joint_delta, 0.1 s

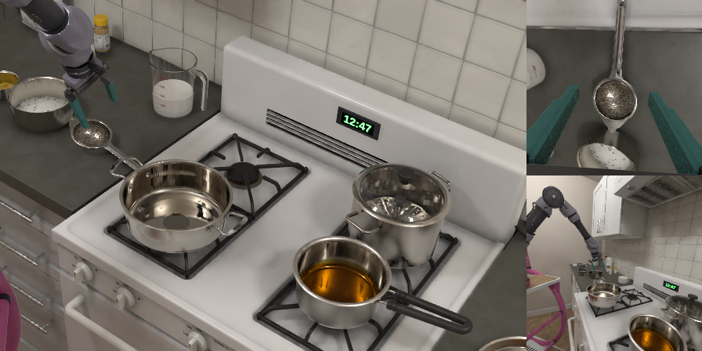R joints -33 27 22 113 -33 28 -65, 601 359 159, 22 25 -94, -73 -61 -33, 80. Camera 621 -1203 1203, 18 77 -62, 98 -17 7

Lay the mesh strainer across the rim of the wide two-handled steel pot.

R496503500500501493508500
